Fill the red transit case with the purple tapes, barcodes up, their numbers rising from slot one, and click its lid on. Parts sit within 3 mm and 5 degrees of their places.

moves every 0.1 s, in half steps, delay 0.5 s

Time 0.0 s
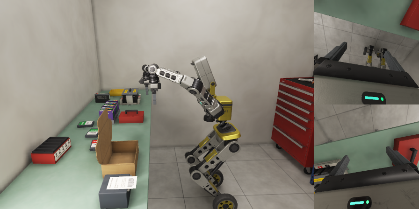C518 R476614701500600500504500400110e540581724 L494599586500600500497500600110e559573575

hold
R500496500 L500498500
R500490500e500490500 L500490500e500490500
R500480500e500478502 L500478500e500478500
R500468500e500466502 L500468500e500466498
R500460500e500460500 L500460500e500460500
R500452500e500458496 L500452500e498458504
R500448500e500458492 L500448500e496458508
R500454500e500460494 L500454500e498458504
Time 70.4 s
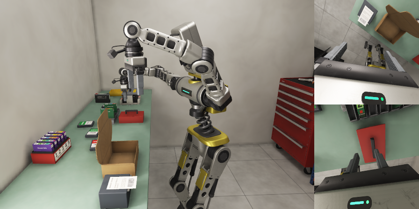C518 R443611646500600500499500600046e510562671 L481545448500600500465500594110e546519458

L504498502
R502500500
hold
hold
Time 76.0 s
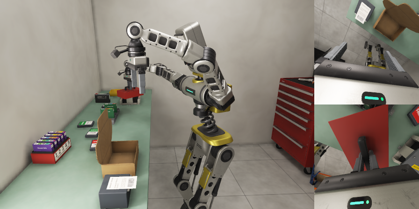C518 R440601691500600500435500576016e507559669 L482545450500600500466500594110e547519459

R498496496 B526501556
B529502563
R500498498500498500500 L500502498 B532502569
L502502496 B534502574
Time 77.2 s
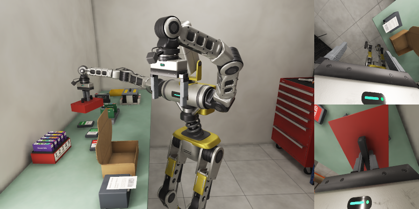C518 R366601596500600500407500536016e433559603 L515546402500600500427500568110e571519440

L500498502 B518501540
R500498504 B513500529
R500498504 B508500518
R500498506500502500500 L496500502
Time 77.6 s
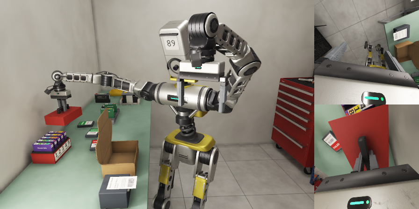C518 R350601546500600500401500516016e415559568 L536546387500600500414500551110e582519436

hold
hold
hold
hold
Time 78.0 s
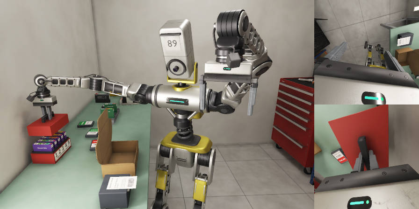C518 R346601518500600500400500505016e408559551 L548545381500600500409500541110e588519435

R500516500
R498534502
R498540504
R498534502
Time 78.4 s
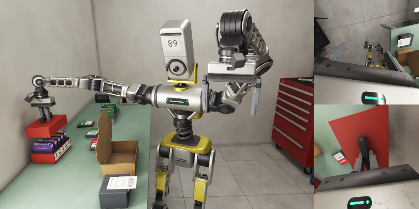C518 R346601518500600500400500506016e409559551 L548545381500600500409500541110e587519435

R500518502
hold
hold
hold
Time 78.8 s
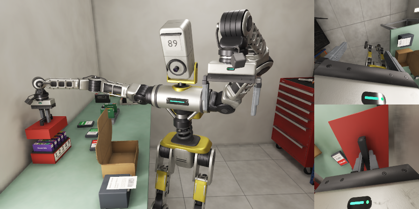C518 R346606518500600500400500506016e408561552 L548545381500600500409500541110e587519435

hold
hold
hold
hold
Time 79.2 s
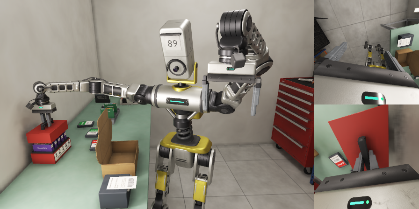C518 R346610518500600500400500506016e408563553 L548545381500600500409500541110e587519435

hold
R500514500
R500530500
R502542502500502500500
R502546502
R500542502
R500532498
R500526500
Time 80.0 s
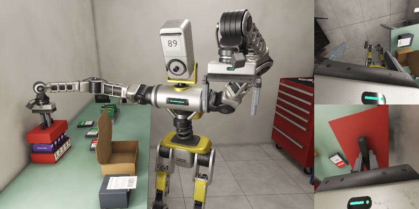C518 R346612518500600500400500506016e408564553 L548545381500600500409500541110e587519435

R500522500
R500512500
R500502500
hold
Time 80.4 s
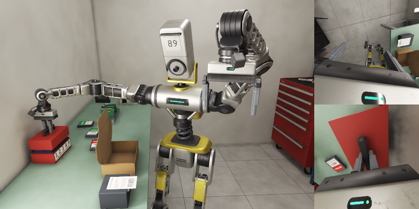C518 R346622519500600500400500506016e408566554 L548545381500600500409500541110e587519435

hold
R500510500
R500520500
R500530502
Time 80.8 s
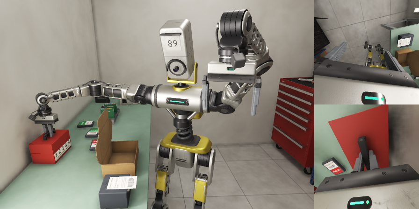C518 R346626518500600500400500506016e408567554 L548545381500600500409500541110e587519435

R500538502
R500538502
R500538502
hold
hold
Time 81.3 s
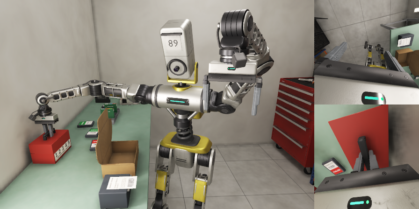C518 R346626518499600500400499506016e408566553 L549545381500600500409500541110e587519435

R500514502
R500494502
R500488500
hold
hold
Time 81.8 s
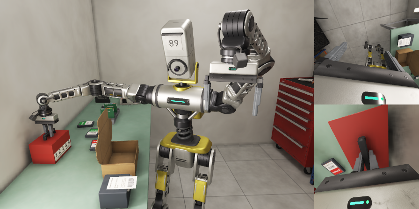C518 R346626518499600500400499506016e408566553 L549546382500600500409500541110e587519435

hold
R500492500
R502496500500500500529
hold
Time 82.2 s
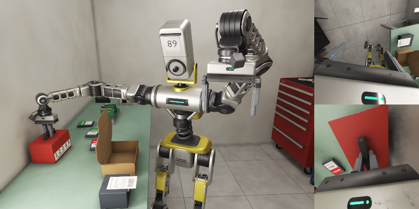C518 R346626519500600500400500506016e408567554 L548545381500600500409500541110e587520435

hold
hold
R500500502
R500472500
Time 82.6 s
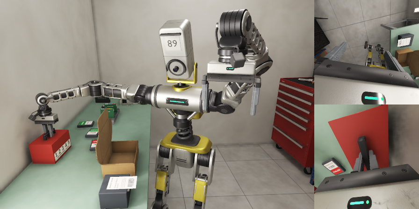C518 R346626518500600500400500506021e408567554 L548545381500600500409500541110e587519435

R504442500
R520422501
R538420504
R550444506
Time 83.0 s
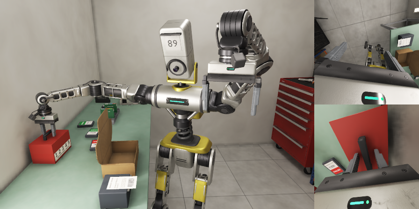C518 R346625519500600500400500506045e408566554 L548545381500600500409500541110e587519435

R556472505e509562526
R558484505e515554527
R552488508e513530525
R544490506e513506527
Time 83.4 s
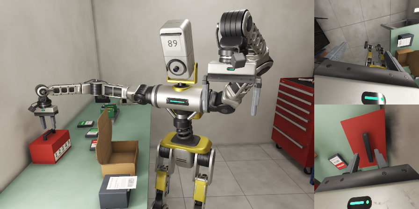C518 R350610519500600500400500506045e409568558 L548545381500600500409500541110e587519435

R540492504e513494529
R536492504e513492527
R536494504e513496525
R538492502e513492525
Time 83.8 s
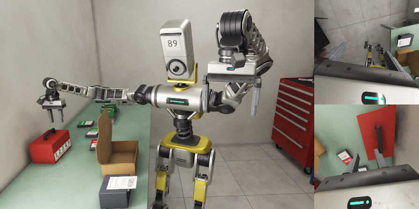C518 R362604520499600500400499507045e412579563 L548545381500600500409500541110e587519435

R544492504e515494527
R542492504498498500500e515498525
R524496503
R506500500500500500500
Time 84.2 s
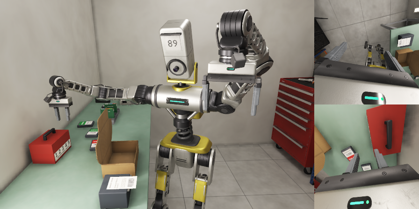C518 R370603521500600500400500506045e415578569 L548545381500600500409500541110e587519435

hold
hold
hold
hold
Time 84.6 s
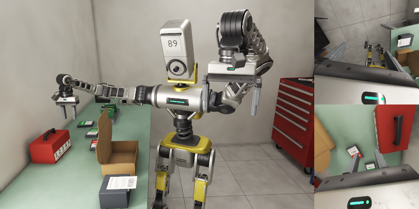C518 R378601522499600499400499506045e418577574 L548545381500600500409500541110e587520435

hold
hold
hold
hold
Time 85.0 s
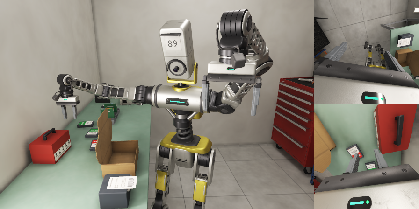C518 R378601522499600500400499506045e418577574 L548545381500600500409500541110e587520435

hold
hold
hold
hold
